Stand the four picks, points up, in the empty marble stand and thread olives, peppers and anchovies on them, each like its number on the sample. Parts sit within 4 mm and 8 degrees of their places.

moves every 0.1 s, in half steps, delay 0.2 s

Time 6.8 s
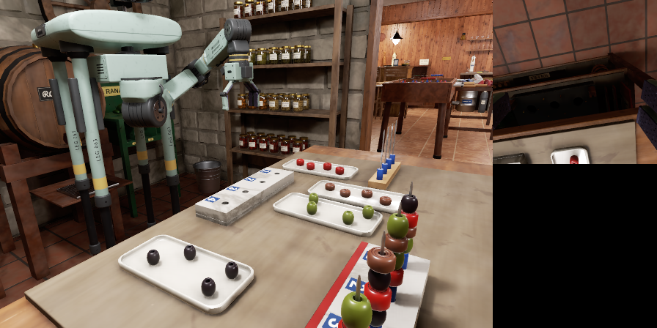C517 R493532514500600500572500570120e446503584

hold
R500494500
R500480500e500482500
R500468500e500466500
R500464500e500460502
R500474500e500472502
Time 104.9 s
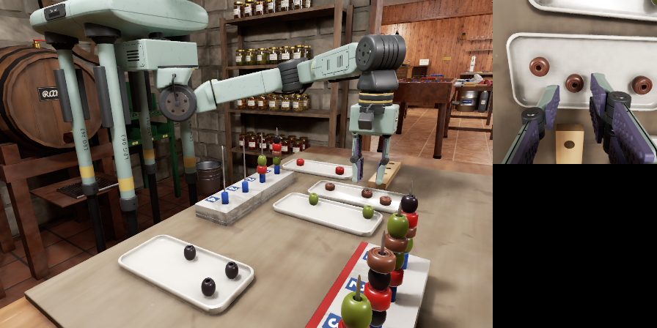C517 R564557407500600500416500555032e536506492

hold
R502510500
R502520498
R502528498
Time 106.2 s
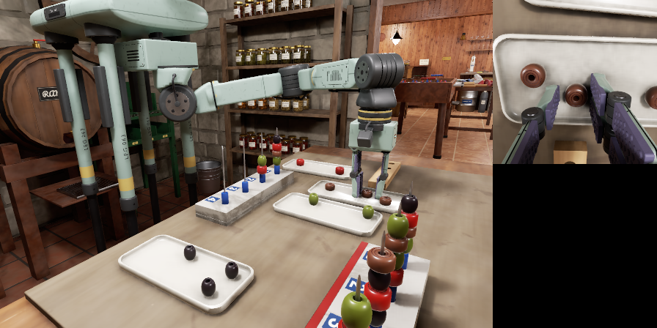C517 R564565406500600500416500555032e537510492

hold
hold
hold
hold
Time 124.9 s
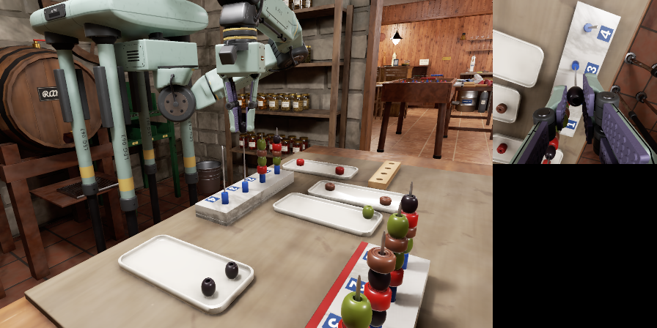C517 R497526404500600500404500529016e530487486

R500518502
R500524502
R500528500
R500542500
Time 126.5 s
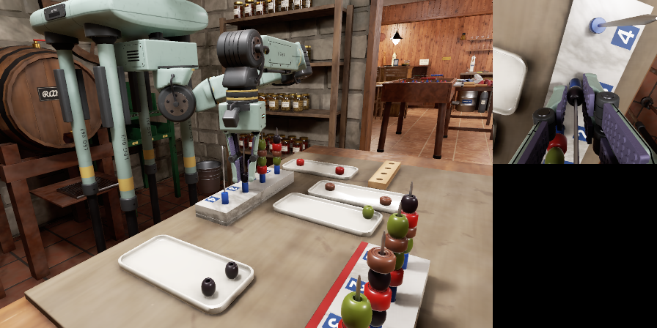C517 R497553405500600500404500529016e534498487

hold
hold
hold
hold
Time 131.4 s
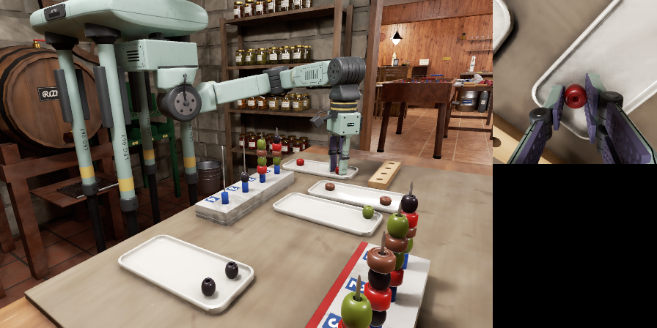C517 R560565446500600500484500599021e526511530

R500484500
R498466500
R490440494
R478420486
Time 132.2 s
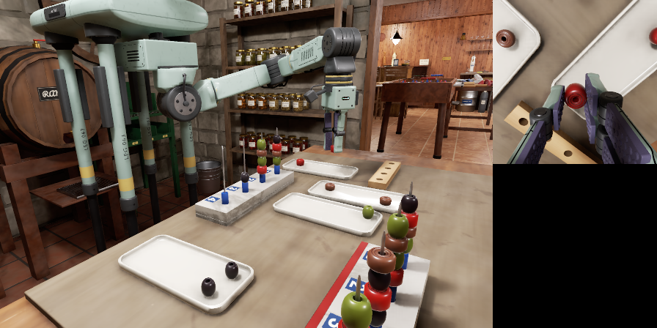C517 R554546442500600500484500599020e526502527

R414458442
R414462442
R412464442
R414464442
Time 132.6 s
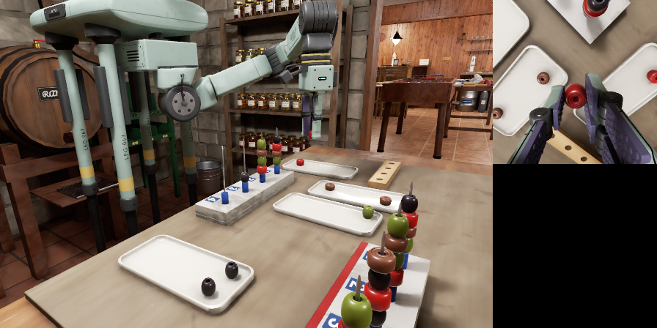C517 R536535430500600500484500599021e527494520

R412462440
R414464442
R412466442e502476430
R414474444e508492424
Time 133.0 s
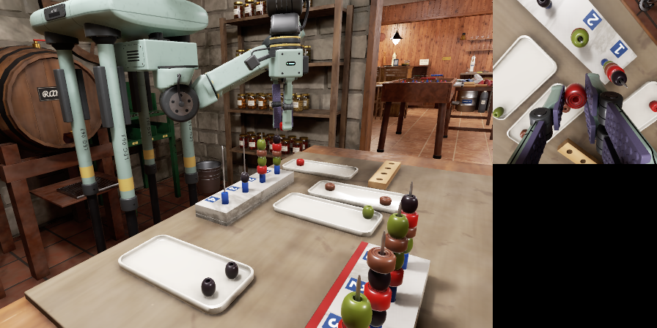C517 R518527418500600500484500599021e527486508

R426488450e504494434
R440504460e500492448
R464516476
R484520488
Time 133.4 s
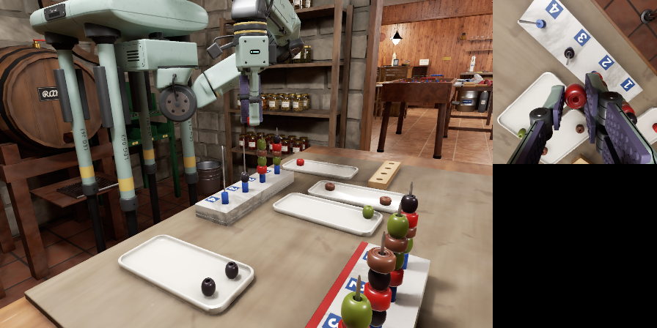C517 R500523407500600500484500599021e528482492

R496514496
R498506500
hold
hold
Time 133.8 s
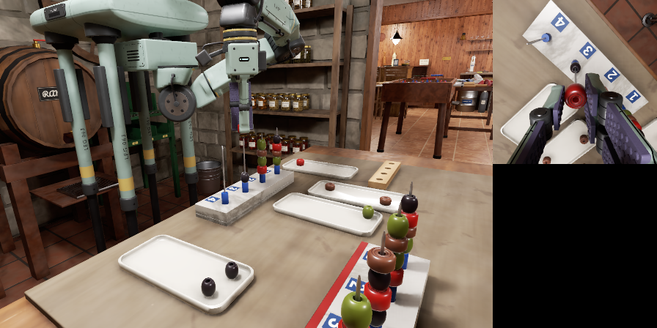C517 R497526404500600500484500599021e528481488

R502506500
R502514500
R500520500
R500524500
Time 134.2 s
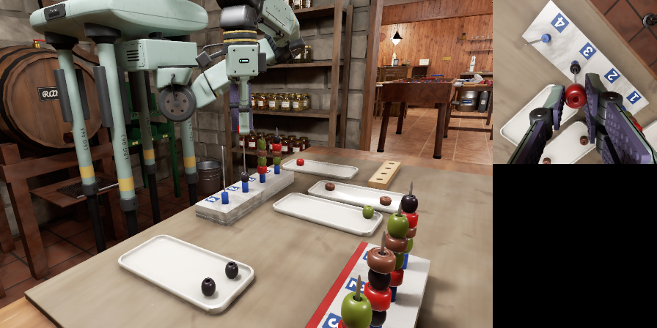C517 R497527405500600500484500599020e528482488

R500530500
R500540500
R500550500
R500556500
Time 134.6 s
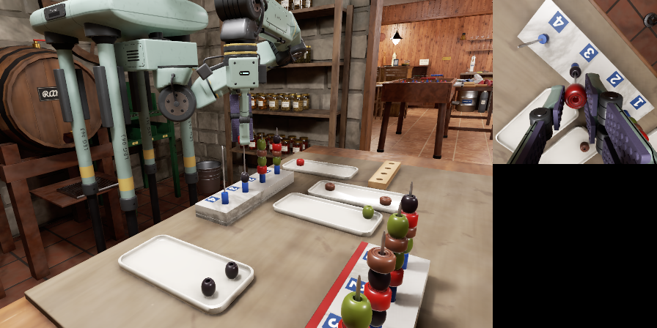C517 R497533405500600500484500599021e529484488

R500550500
R500540500
R500528500
R500518500
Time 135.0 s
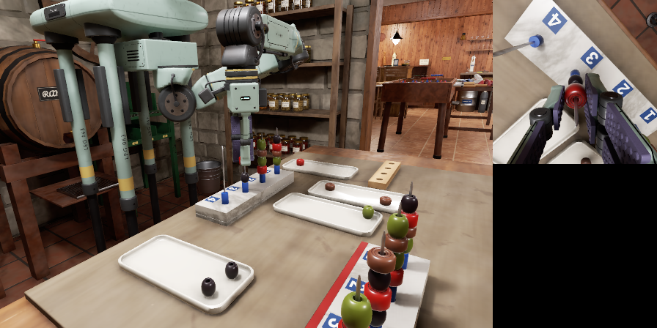C517 R497544405500600500484500599020e531489488

R500510500
hold
hold
hold
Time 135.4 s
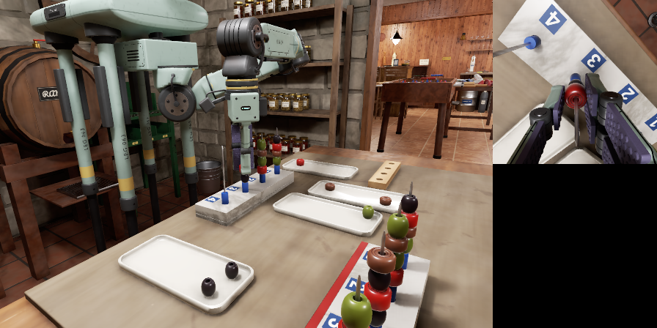C517 R497548405500600500484500599020e532491488

R500500500500500500511
hold
hold
hold
hold
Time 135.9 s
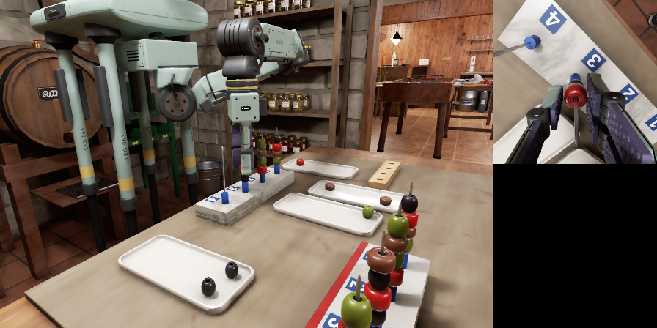C517 R497548405500600500484500599028e532491488

hold
R500492500
R500478500
R500456500
R500430500
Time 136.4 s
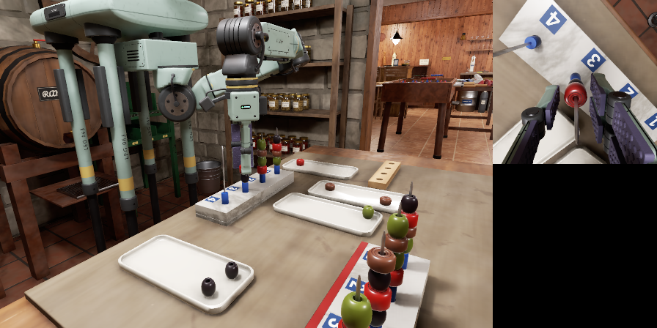C517 R497547405500600500484500599032e532490488

R500412498
R498402494
R498418476500500500496e488476468
R496442450e488484444
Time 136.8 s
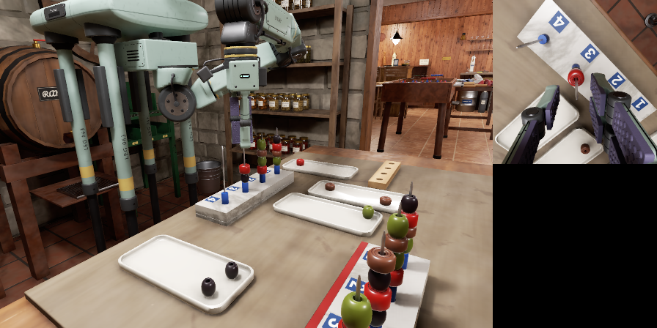C517 R497531404500600500484500599032e529485488

R496482426
R494516410
R494540406
R494554404
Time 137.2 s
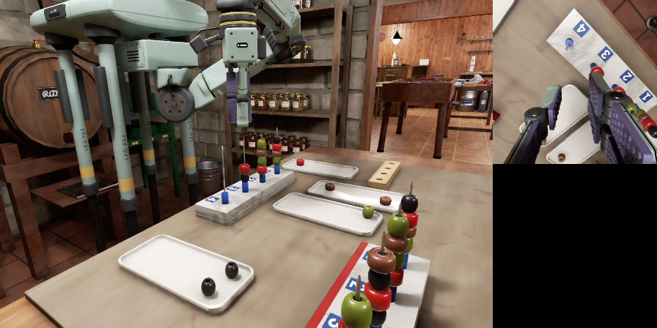C517 R496522393499600500484500599028e526481478

R494558406
R494560408
R492560406
R492560406
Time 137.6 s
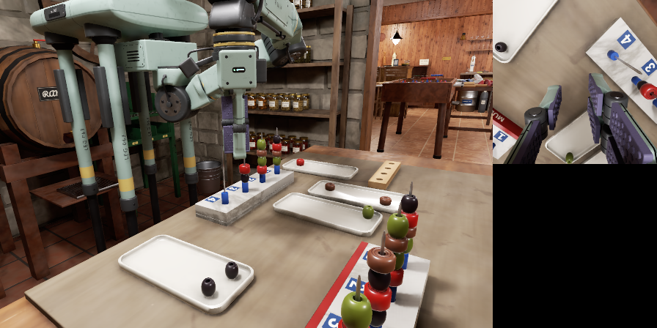C517 R495534370499600501484499599028e523486455

R494560408
R496560414
R496558424
R496554438
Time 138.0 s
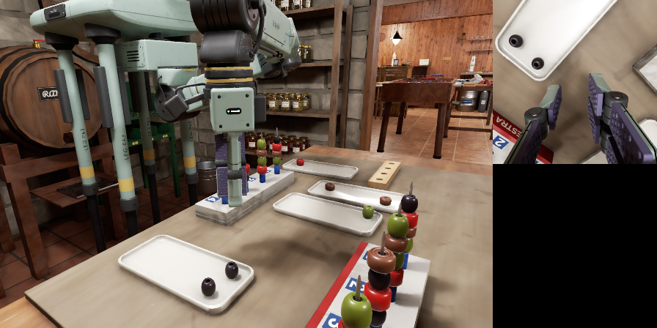C517 R493544353499600501484499599028e518492441

R496546458
R498536476498500498500
R500524488
R500510496
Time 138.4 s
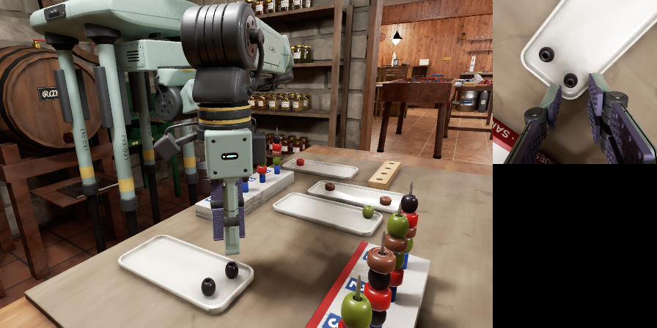C517 R492555342499600501484499599028e512499430

hold
hold
hold
R500508500
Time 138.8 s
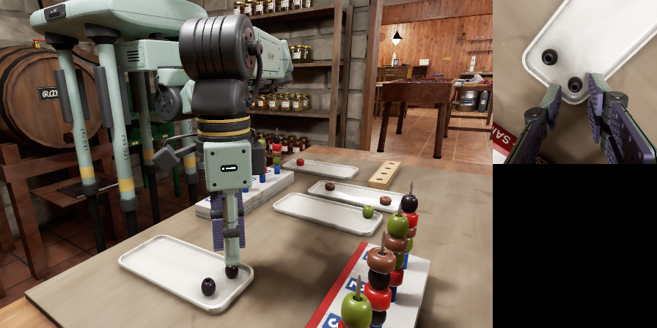C517 R492557341500600500484500599028e512501429

R500516500
R500524500
R500526500
R500522500
R500514500
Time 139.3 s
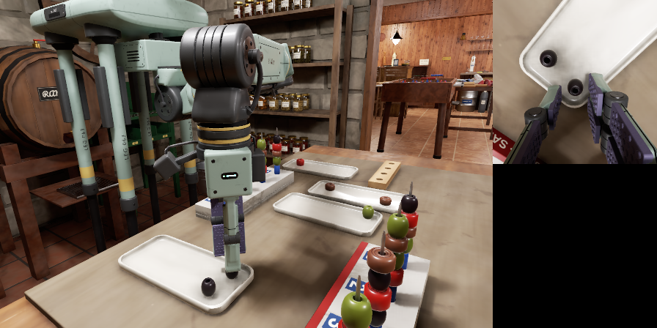C517 R492560341500600500484500599028e512502429

R500508500
hold
hold
R500500500500500500486
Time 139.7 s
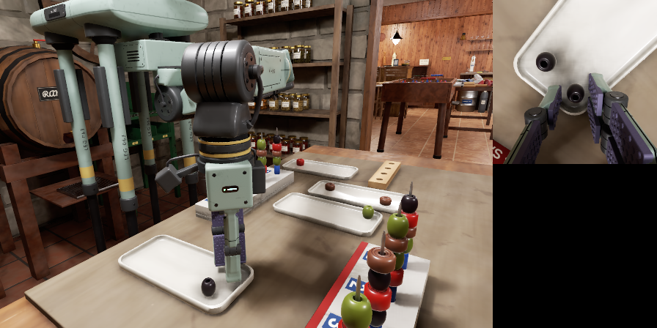C517 R492563341500600500484500599028e513504429

hold
hold
hold
hold
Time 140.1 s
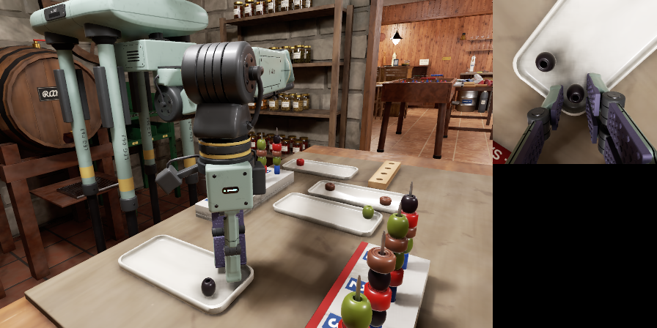C517 R492563341500600500484500599020e513504429

hold
R500486500
R500468504
R500444520
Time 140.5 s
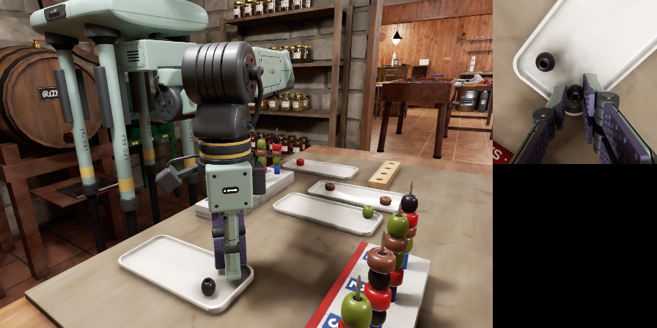C517 R492563341500600500484500599016e513504429

R502428538
R506424562
R506430578
R508438592
